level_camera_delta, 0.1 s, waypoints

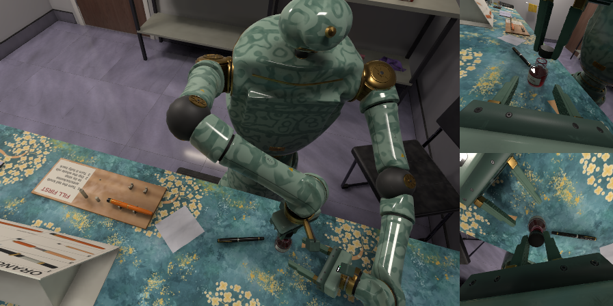R 174 708 286, 0 100 0, -90 0 -43, 29. L 215 762 248, -76 31 57, 60 0 80, 70. Base. Camera 1563, 2 79 61, 100 -3 0

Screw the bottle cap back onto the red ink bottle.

R500501495499494499495 L500500500500499500500 B500500500
